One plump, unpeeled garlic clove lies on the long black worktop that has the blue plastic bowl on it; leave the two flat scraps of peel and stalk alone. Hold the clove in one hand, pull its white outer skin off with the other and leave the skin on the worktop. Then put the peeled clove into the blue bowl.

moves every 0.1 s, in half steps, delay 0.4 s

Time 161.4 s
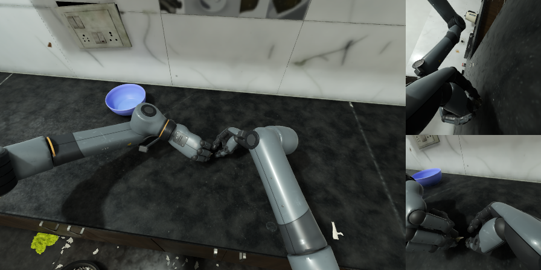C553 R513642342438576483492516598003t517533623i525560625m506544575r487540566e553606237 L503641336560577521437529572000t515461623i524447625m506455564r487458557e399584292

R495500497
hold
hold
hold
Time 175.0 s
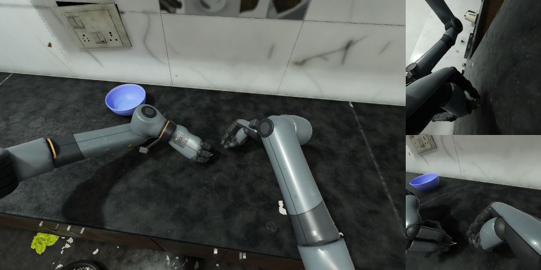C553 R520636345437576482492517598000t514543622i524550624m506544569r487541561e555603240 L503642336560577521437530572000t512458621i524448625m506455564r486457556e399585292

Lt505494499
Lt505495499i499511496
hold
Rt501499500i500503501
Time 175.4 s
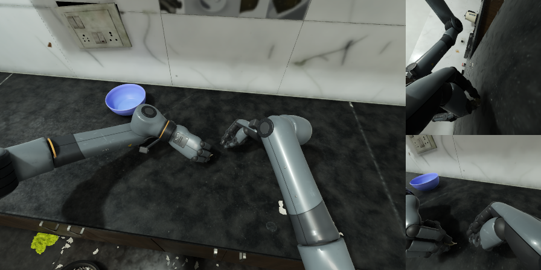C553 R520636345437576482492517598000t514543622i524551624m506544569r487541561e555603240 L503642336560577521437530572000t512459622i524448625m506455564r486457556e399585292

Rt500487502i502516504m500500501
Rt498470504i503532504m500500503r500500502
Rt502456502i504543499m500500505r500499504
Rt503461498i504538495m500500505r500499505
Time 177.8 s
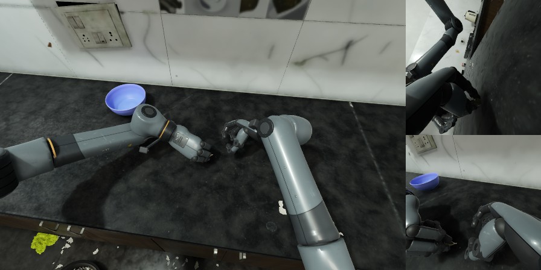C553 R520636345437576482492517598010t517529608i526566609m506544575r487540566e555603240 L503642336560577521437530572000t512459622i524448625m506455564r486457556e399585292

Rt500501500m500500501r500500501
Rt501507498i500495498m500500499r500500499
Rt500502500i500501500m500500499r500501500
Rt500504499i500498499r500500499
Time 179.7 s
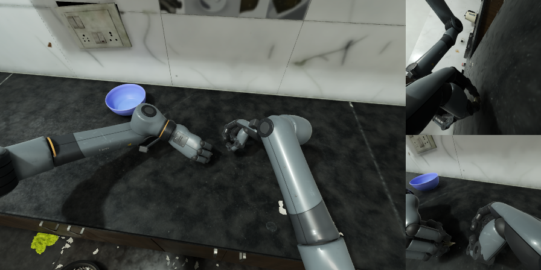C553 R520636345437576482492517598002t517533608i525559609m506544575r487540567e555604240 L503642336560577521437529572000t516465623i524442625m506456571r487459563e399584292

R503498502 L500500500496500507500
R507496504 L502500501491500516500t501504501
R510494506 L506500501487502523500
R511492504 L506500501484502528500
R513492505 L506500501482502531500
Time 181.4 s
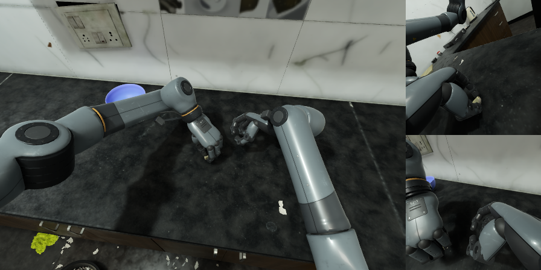C553 R526632348437576482492517598002t517533608i525559609m506544575r487540567e558600243 L504642336509599492427512568004t518469624i525440625m506456575r487460566e436572294

hold
Lt499499499
hold
R501498498
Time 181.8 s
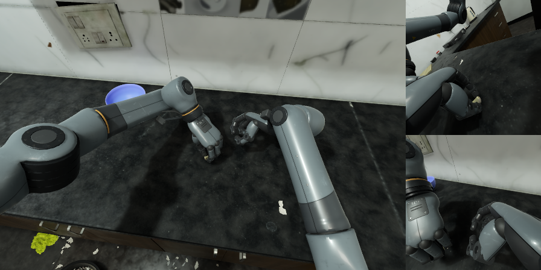C553 R526632348437576482492517598002t517533608i525559609m506544575r487540567e558600243 L504642336508599492427511568004t518468624i525440625m506456575r487460566e437572293

hold
R501498498
hold
hold
L500502500t500499500i500502500
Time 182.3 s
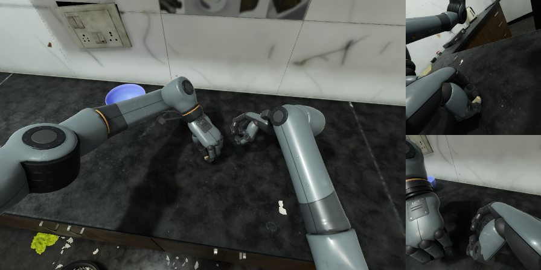C553 R526631348437576482492517598002t517533608i525559609m506544575r487540567e558600243 L505642336508599492428511568003t517467623i525440625m506456575r487460566e437572293

Lt500496500i500504500
hold
Lt500496500i500504500
Lt500496500i500504500
Lt500499499i500502499
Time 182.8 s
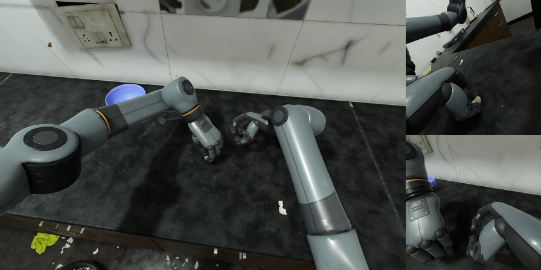C553 R526631348437576482492517598002t517533608i525559609m506544575r487540567e558600243 L505642336508599492428511568002t517466623i525441625m506456575r487460566e438572293

Lt501498499i500503499m500500498r500499498
Lt501495499i500504499m500500497r500500497
Lm500500497r500500497
Lm500500497r500500497
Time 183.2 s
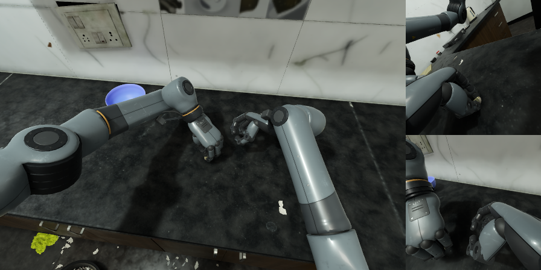C553 R526631348437576482492517598002t517533608i525559609m506544575r487540567e558600243 L505642336508599492428511568000t517463624i524444625m506456575r487460566e438572293

Lt501496499m500500497r500499498
hold
Li500504498
hold
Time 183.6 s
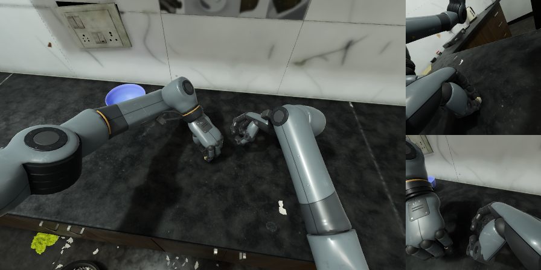C553 R526631348437576482492517598002t517533608i525559609m506544575r487540567e558600243 L505642336508599492427511568000t517462624i524445625m506456572r487460563e438572293

L498502499
L498502499503500495500
L496500500506500485500
L494498499509498475500
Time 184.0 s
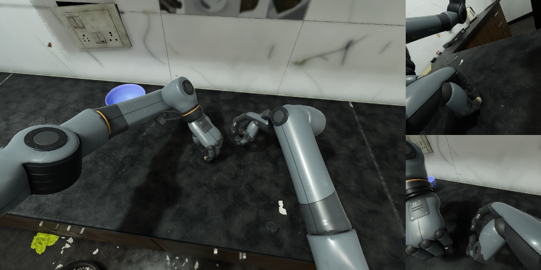C553 R526631348437576482492517598002t517533608i525559609m506544575r487540567e558600243 L505642336508599492428511568000t517462624i524445625m506456569r487459562e438572293

L494496499511498472500
L492496498512498470500
L493498496513498468500
L495500497511498467500
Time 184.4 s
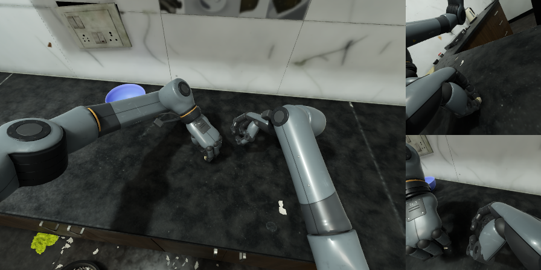C553 R527631348437576482492517598002t517533608i525559609m506544575r487540567e558600243 L504642336515599495428514568000t517462623i524445624m506456569r487459562e430571296

L494500499511500467500
L492502498512498470500
L493504496511498472500
L495502497508498477500
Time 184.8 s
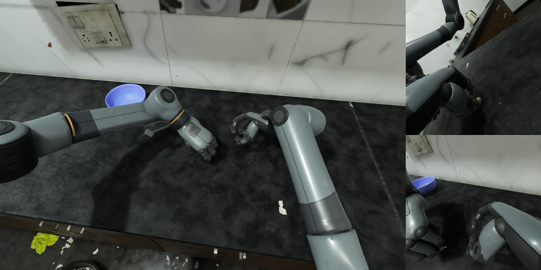C553 R526631348437576482492517598002t517533608i525559609m506544575r487540567e558600243 L504641336537593505432524569000t517462623i524445624m506456569r487459562e413574298

L497502501506498485500
hold
hold
hold
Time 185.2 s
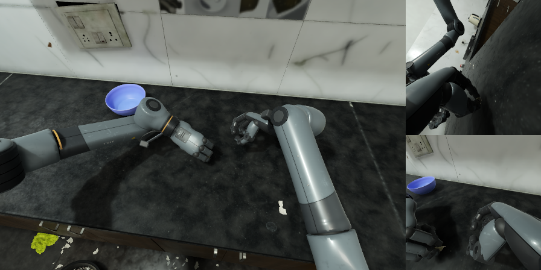C553 R526631348437576482492517598002t517533608i525559609m506544575r487540567e558600243 L503641336557581513437533570000t517462623i524445624m506456569r487459562e403581294

hold
L499500497t501494498i500505498m500500499r500500499
L499504497i499506498m500500498r500499498
L500508500t501494498m500500497r500499498
L500508500r500499498
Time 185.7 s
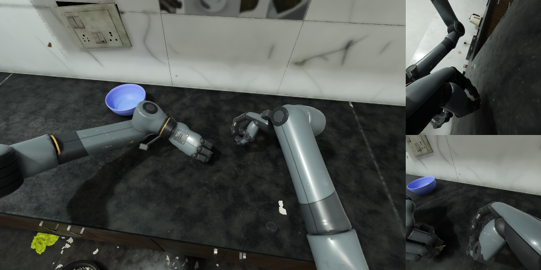C553 R526631348437576482492517598002t517533608i525559609m506544575r487540567e558600243 L503641336560579515438534571000t517462623i524445624m506456569r487459562e402584292

L500500500
Lr500500499
hold
hold
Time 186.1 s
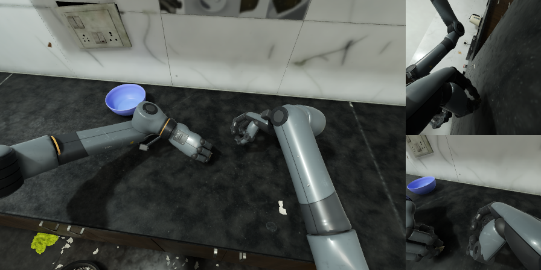C553 R526631348437576482492517598002t517533608i525559609m506544575r487540567e558600243 L503642336560579515438534571000t516460623i524446624m506456567r487458560e402584292

hold
hold
Lt502495499i499506498m500499499
L500502500r500500499
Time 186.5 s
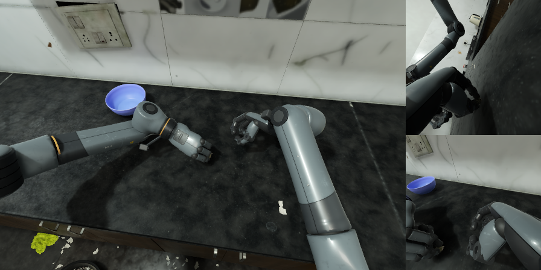C553 R526631348437576482492517598002t517533608i525559609m506544575r487540567e558600243 L503641336560579515438534571000t516460623i524446624m506456566r487458558e402584292

L500504500m500500498
L500506500r500499499
hold
hold
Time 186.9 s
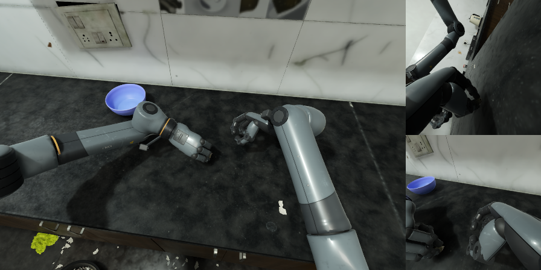C553 R526631348437576482492517598002t517533608i525559609m506544575r487540567e558600243 L503641336560579515438534571000t516460623i524446624m506455565r487458558e402584292

R490506497503494504500
R478512490504488505500
R469518485507484508500
R463520484509480509500
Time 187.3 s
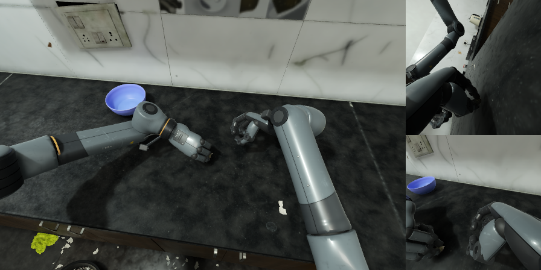C553 R526631348437576482492517598002t517533608i525559609m506544575r487540567e558600243 L503642336560579515438534571000t516460623i524446624m506456564r486457557e402584292

R461522483509478509500
R461522483509478509500 Lt503495498i499507497m500499500r500500499
R470516488507484508500
R482510492503490506500
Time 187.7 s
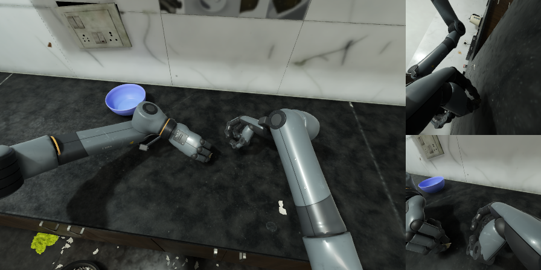C553 R521634345436574479482513598002t517533608i525559609m506544575r487540567e556602242 L503642336560579515438534571000t516460623i524446624m506456564r486457557e402584292

L500504500
R497502501
R499500502500500500500
hold
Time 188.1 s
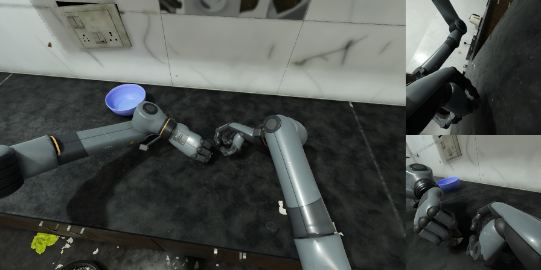C553 R514638342435571474468506595002t517533608i525559609m506544575r487540567e554604242 L503642336560579515438534571000t516460623i524446624m506455564r486457556e402584292

hold
R500502500t500501500i500499500
R497504498
R493506496
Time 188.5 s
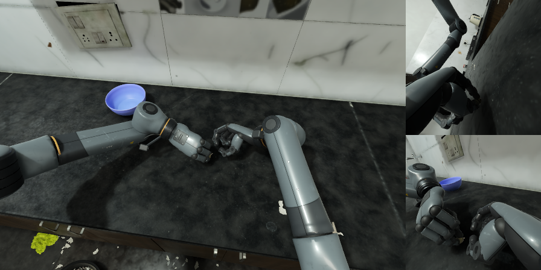C553 R513638342434571473467505594002t517533608i525559609m506544575r487540567e553604243 L503642336560579515438534571000t516460622i524446624m506455564r486457556e402584292

R490506497
R490506497
R490508497
R492508498
R493506496
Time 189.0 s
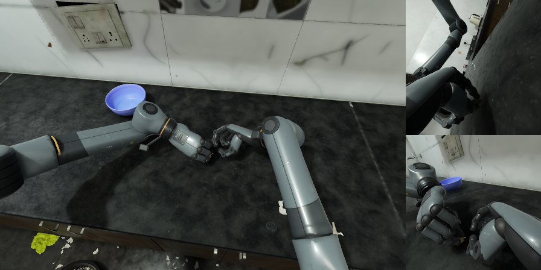C553 R512639341434571473467505594001t517534608i525558609m506544575r487540567e553604242 L503642336560579515438534571000t516460622i524446624m506455564r486457556e402584292

R493506496
R490506497 Lt504495499
R490506497
R492506498
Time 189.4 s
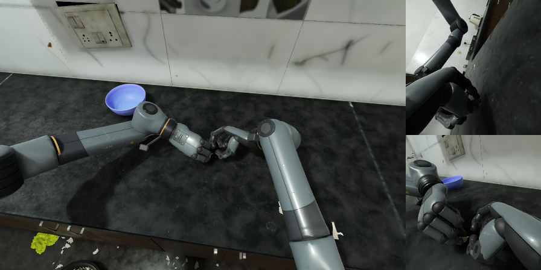C553 R510640341434571473467505594001t517534608i525558609m506544575r487540567e552605242 L503642336560579515438534571000t516460622i524446624m506455564r486457556e402584292

R494506499
hold
hold
R500500500
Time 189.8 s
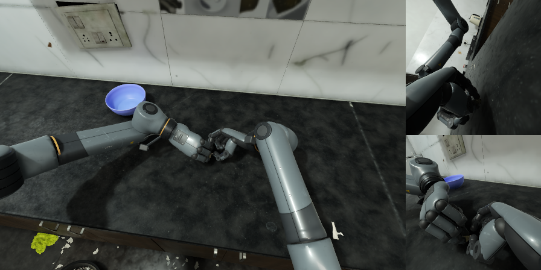C553 R508642340435571473467505594001t517534608i525558609m506544575r487540567e551606241 L503642336560579515438534571000t516460623i524446624m506455564r486457556e402584292

hold
Rt500505500i500495500
hold
Rt500499500i500495500
R498502499t500499500i500499500
Rt501502498i500498498m500500499r500500499
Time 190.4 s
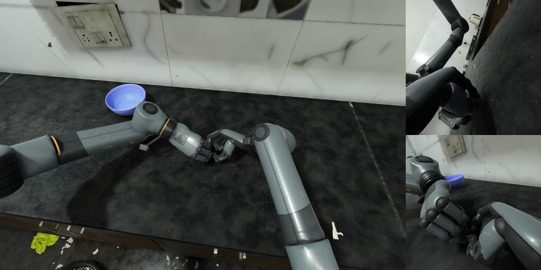C553 R508642339435571473467505594001t517534608i525558609m506544575r487540567e551606240 L503642336560579515438534571000t516460623i524446624m506455564r486457556e402584292

R499500502t501509496i499494496m500500497r500500497
Rt502512494i499491494
Ri499491495m500500497r500500497
R500500500t502511495m500500497r500500497 L501504498500502500500
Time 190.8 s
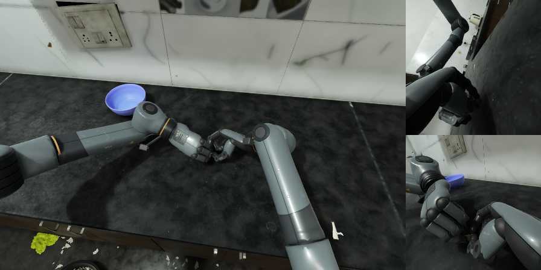C553 R508642339435571473467505594000t517536608i524553609m506544575r487540567e551606240 L503642336560579515438534571000t516461623i524446624m506455564r486457556e402584292

Rm500500497r500500497
Ri499490494m500500497r500500497
Rt502512494m500500497r500500497
hold
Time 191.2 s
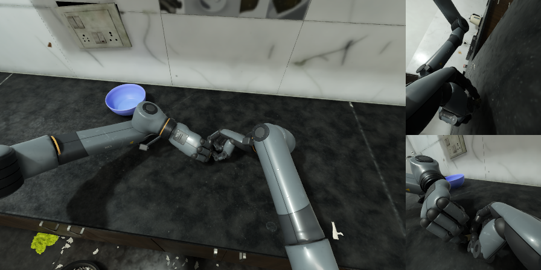C553 R507642339435571473467505594000t517538607i524552608m506544572r487540564e551606240 L503642336560579515438534571000t516461623i524446624m506455564r486457556e402584292

Rm500500497r500501498
hold
hold
R502500501i499490493m500501498r500501499
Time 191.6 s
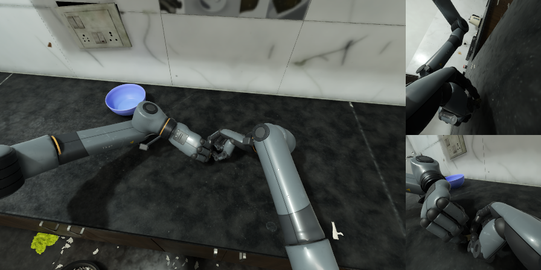C553 R508642339434571473467505594000t517539607i524551608m506544567r487540559e551606240 L503641336560578514439534571000t516461623i524446624m506455564r486457556e402584292

R503500502
R503498502
R503498502
hold
hold
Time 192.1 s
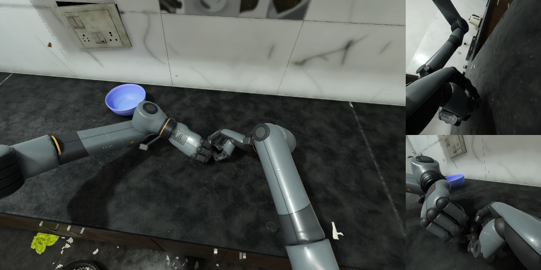C553 R508642339435571473467505594000t517539607i524551608m506545564r487542557e551606240 L503641336560578514439534571000t516461623i524446624m506455564r486457556e402584292

R505498503
R507496504
Rt502512494i499488492r500501499
Rt502511495i499490493
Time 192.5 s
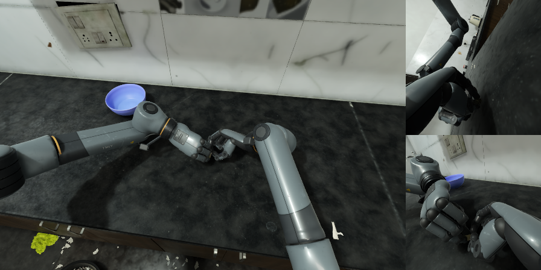C553 R508642339435571473467505594000t517539607i524552609m506545564r487542557e551606240 L503641336560578514439534571000t516461623i524446624m506455564r486457556e402584292

Rt503512494i499489492
Rt503512493
Rt503513493i499488491
R505498503
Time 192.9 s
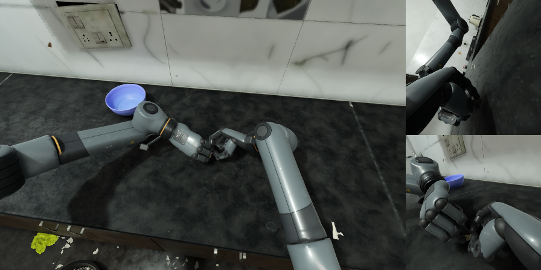C553 R509642340435571473467505594000t517539608i524551609m506545563r486543557e551606241 L503641336560578514439534571000t516461623i524446624m506455564r486457556e402584292

R507498504
R505498503
Rt503511494i499490493
hold
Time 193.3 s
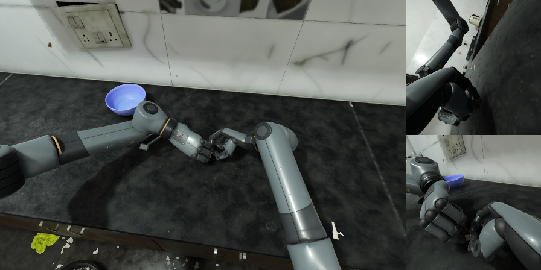C553 R509642340435571473467505594000t517540608i524551609m506545564r486543556e551606241 L503641336561578514439534571000t516461623i524446624m506455564r486457556e402584292

hold
Rt503509495i499492494m500500501r500499501
Rt502502498i500498497m500499505r500498504
Rt502494500i501506500m500500506r500498507
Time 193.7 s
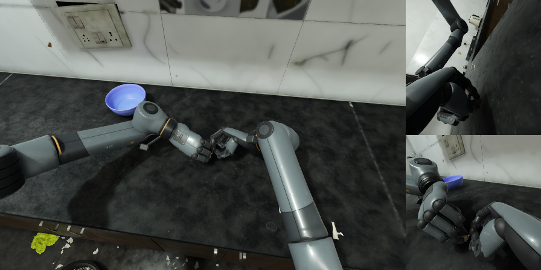C553 R510641340434571473467505594000t516542606i524550608m506545563r486543556e552605241 L503641336560578514439534571000t517461623i524446624m506455564r486457556e402584292

Rt501491501i501510501m500499508r500500507
R500500500i501508502m500499507r500500506
Rr500499504
Ri500501500m500500502
hold
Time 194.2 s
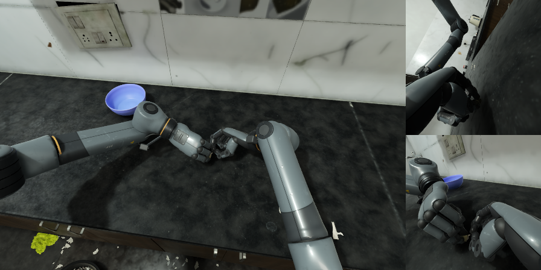C553 R510641340435571473467505594000t516541606i524552607m506544568r487541560e552605241 L503641336560578514439534571000t517461623i524446624m506455564r486457556e402584292

Ri500499500
hold
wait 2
R498500499 Lt503493498i499506498
R496502500
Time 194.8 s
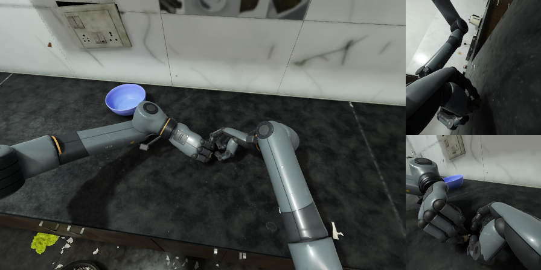C553 R510641340434571473467505594002t517533607i525559609m506544575r487540567e552605241 L503641336560578514439534571000t517461623i524446624m506455564r486457556e402584292

R494504499
R492502498
R492502498
R492504498
R494504499
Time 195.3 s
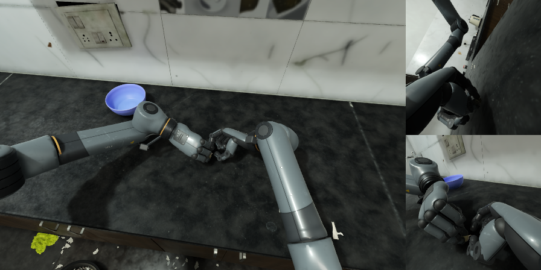C553 R509642340435571473467505594002t517533607i525559609m506544575r487540567e551605241 L503642336560578514439534571000t517460623i524446624m506455564r486457556e402584292

hold
hold
hold
L498506499t503492498i499509497
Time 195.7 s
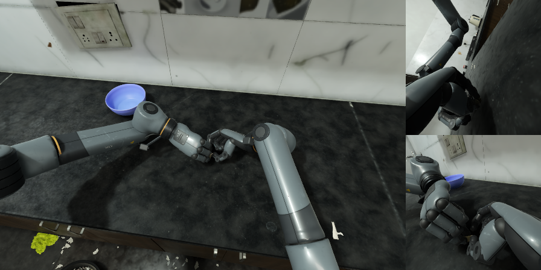C553 R507642339434571473467505594002t517533607i525559609m506544575r487540567e551606240 L503642336560578514439534571000t516460623i524446624m506455564r486457556e402584292

hold
Lt504492497i499509496
Rt501501500
hold
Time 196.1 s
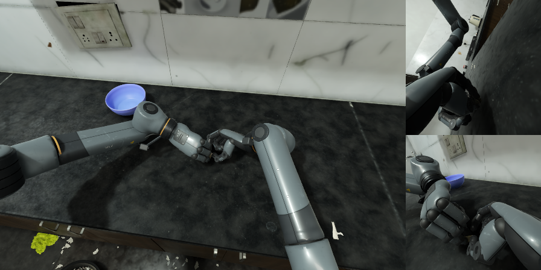C553 R507642339434571473467505594002t517533607i525559609m506544575r487540567e551606240 L503642336560578514439534571000t516460623i524446624m506455564r486457556e402584292

L499506502
hold
hold
Rt500502500i500497500
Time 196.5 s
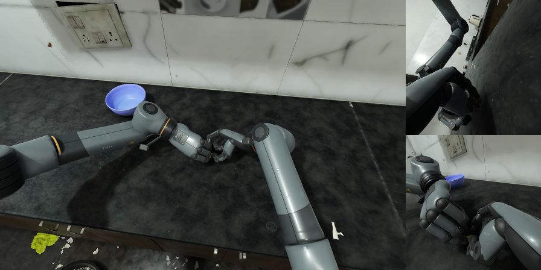C553 R507642339434571473467505594001t517533607i525559609m506544575r487540567e551606240 L503642336561578514439534571000t516460623i524446624m506455564r486457556e402584292

Rt500505500i500495500
R498500499t500499500i500495500
Rt500498500i500495500
Rt500502499i500498499
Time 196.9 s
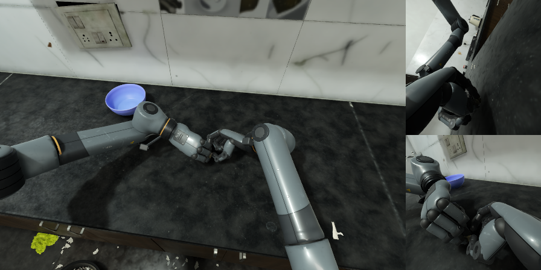C553 R507642339435571473467505594001t518534607i525558609m506544575r487540567e551606240 L503642336561578514439534571000t516460622i524446624m506455564r486457556e402584292

Rt501511495i499492494m500500498r500500498
Rt503519491i499486490m500500497r500500497
Rt504521488i499483487m500500497r500500497
Rt504521488i499483486m500500497r500500497
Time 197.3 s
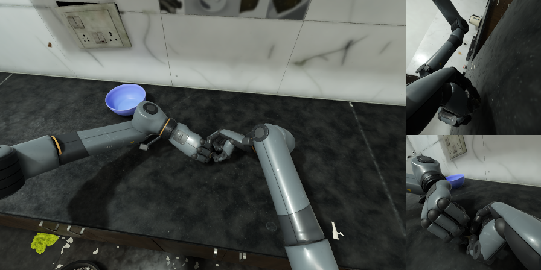C553 R507642339435571473467505594000t517534607i524552609m506544575r487540567e551606240 L503642336561578514439534571000t516460622i524446624m506455564r486457556e402584292

Rt504520488i498482485m500500497r500500497
Rm500500497r500500497
Rm500500497r500500497
Rm500500497r500500497
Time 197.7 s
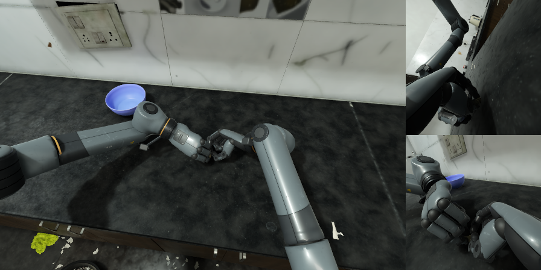C553 R507642339434571473467505594000t517539606i524551608m506544572r487540564e551606240 L503642336561578514439534571000t517460622i524446624m506455564r486457556e402584292

hold
Rm500500497r500501498
R504500500
R518494505
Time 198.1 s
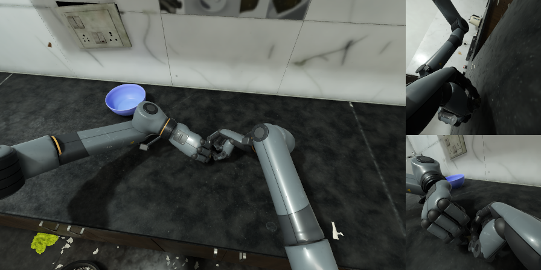C553 R507642339434571473467505594000t517540607i524551608m506544568r487540560e551606240 L503642336561578514439534571000t517460622i524445624m506455564r486457556e402584292

R531488510i499481484m500501499r500501499
R528488511 L497506501
Lt499497499i499505498
R500498500t503495505i501508506m500500503r500500502 Lt499499500i500503499
Rt503496505i500507507m500499505r500499505 Lt499502502i500500502m500501511r500503511
